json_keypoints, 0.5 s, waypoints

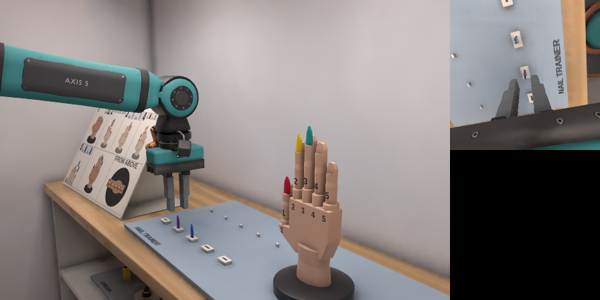R 410 206 73, 0 -1 -100, -84 -54 0, 20. Camera 525 -694 363, -1 98 -19, 100 1 -2
{"arm": {"points": [409.9, 206.9, 193.2, 427.2, 216.8, 73.2, 393.5, 195.3, 73.2]}}

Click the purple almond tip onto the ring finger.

{"arm": {"points": [409.2, 207.8, 167.4, 426.2, 218.4, 47.4, 392.6, 196.9, 47.4]}}
